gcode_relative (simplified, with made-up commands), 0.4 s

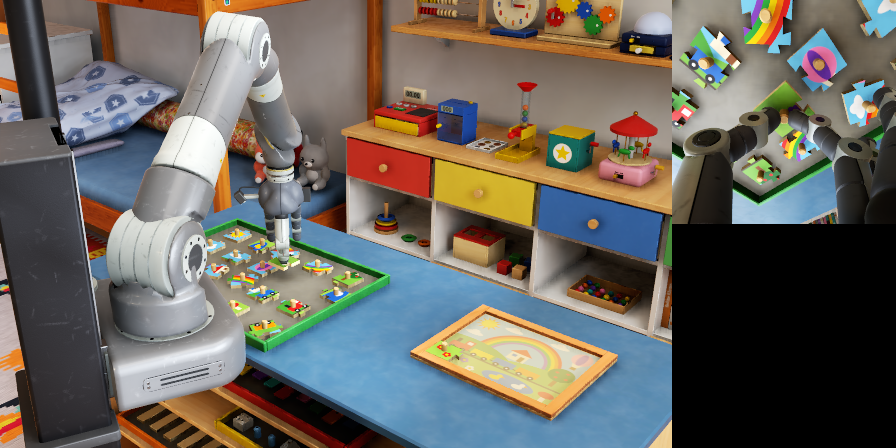R 426 503 71, 0 0 -100, 36 93 0, 6, tips 0 -16 175, 30 97 175, 0 14 178, -30 97 175. Base. Camera -130 -1078 845, 37 84 -39, 91 -40 -2

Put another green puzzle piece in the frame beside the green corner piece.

G91 G1 X6.1 Y-16.6 Z8.8 A0.0 B0.0 C0.0 S0.0
